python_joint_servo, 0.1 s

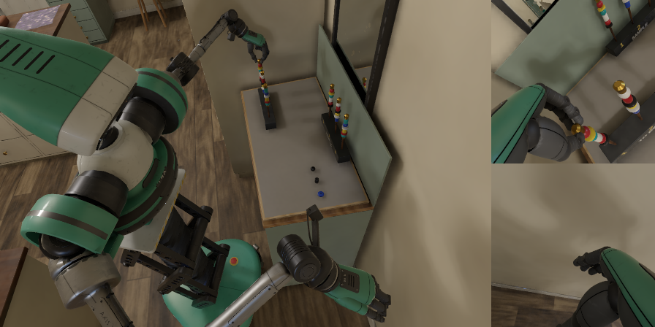R joints 70 41 -57 95 -131 83 -136, 578 -173 1158, 0 0 -100, 100 0 0, 96, tips 15 -12 123, 21 106 124, 4 106 125, -13 107 122, -28 104 102. L joints -29 62 71 47 80 -80 -63, 168 804 1042, 0 0 -100, -99 -12 0, 9, tips 15 -36 124, 24 -60 125, 6 -60 125, -10 -42 56, -22 -41 51. Torso joints 393. Base. Camera 505 -377 1865, -25 57 -78, 96 22 -14
right.servo_j([1.225, 0.723, -0.995, 1.663, -2.279, 1.453, -2.377])
right.gripper.move(0.096)
right.move_thumb(0.015, -0.012, 0.123)
right.move_index(0.021, 0.106, 0.124)
right.move_middle(0.004, 0.106, 0.125)
right.move_ring(-0.013, 0.107, 0.122)
right.move_little(-0.028, 0.104, 0.102)
left.servo_j([-0.513, 1.082, 1.233, 0.822, 1.389, -1.392, -1.094])
left.gripper.move(0.009)
left.move_thumb(0.015, -0.036, 0.124)
left.move_index(0.024, -0.060, 0.125)
left.move_middle(0.006, -0.060, 0.125)
left.move_ring(-0.010, -0.042, 0.056)
left.move_little(-0.022, -0.041, 0.051)
torso.move(0.393)
base.move(0.000, 0.000, 0.000)

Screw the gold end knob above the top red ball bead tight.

right.servo_j([1.224, 0.726, -0.994, 1.665, -2.278, 1.453, -2.378])
left.servo_j([-0.454, 1.171, 1.173, 0.650, 1.449, -1.463, -1.290])
left.gripper.move(0.000)
left.move_thumb(0.016, -0.048, 0.120)
left.move_index(0.022, -0.051, 0.123)
left.move_middle(0.006, -0.054, 0.122)
left.move_ring(-0.010, -0.042, 0.057)
left.move_little(-0.021, -0.040, 0.051)
base.move(0.000, 0.000, -0.001)
